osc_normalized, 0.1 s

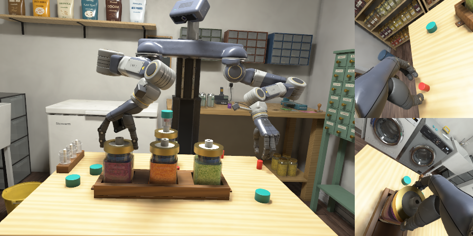R 583 -258 965, -1 0 -100, -18 -98 0, 82, tips 14 -3 125, 24 94 126, 5 94 126, -11 43 56, -22 42 51. L 396 259 884, -1 -1 -100, -97 -24 1, 40, tips 15 -19 124, 23 -74 126, 6 -75 125, -10 -40 66, -21 -39 59. Base. Camera 1277 -132 1187, -98 6 -19, 5 100 5

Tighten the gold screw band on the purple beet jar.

[0.000, 0.000, 0.000, 0.000, 0.000, 0.027, -0.43, -0.009, -0.093, 0.000, 0.012, 0.050, 0.000, -0.001, 0.050, 0.006, 0.000, 0.000, 0.000, 0.000, 0.000, 0.000, 0.000, 0.000, 0.000, 0.000, 0.000, 0.000, 0.16, 0.000, 0.000, 0.000, 0.000, 0.000, 0.000, 0.000, 0.000, 0.000, 0.000, 0.000, 0.000, 0.000, 0.000, 0.000, 0.000, 0.000, 0.000]
